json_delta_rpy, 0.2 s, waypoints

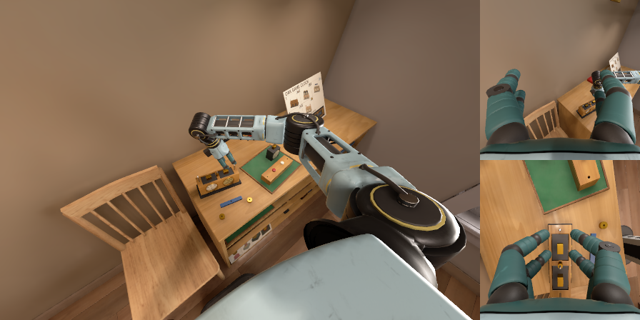R 525 -252 153, -6 -37 -93, -99 16 0, 29, tips 18 -23 132, 19 23 132, -19 22 131, -19 -22 131. L 436 198 561, 79 -60 -14, -61 -79 -1, 112, tips 19 66 131, 19 -66 131, -19 -66 131, -19 66 131. Base. Head -33 48. Camera 119 -42 672, 55 -37 -75, -55 -83 0

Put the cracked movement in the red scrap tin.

{"right": {"position": {"x": -0.3, "y": 0.2, "z": -14.0}, "thumb": {"thumb_x": 0.0, "thumb_y": -0.2, "thumb_z": 0.0}, "index": {"index_x": 0.0, "index_y": 0.7, "index_z": -0.1}, "middle": {"middle_x": 0.0, "middle_y": 0.6, "middle_z": -0.1}, "ring": {"ring_x": 0.0, "ring_y": -0.1, "ring_z": 0.0}}, "left": {"position": {"x": -0.2, "y": -0.2, "z": 0.1}}, "base": {"forward": -0.1, "left": -0.1, "turn_left": 0.0}}
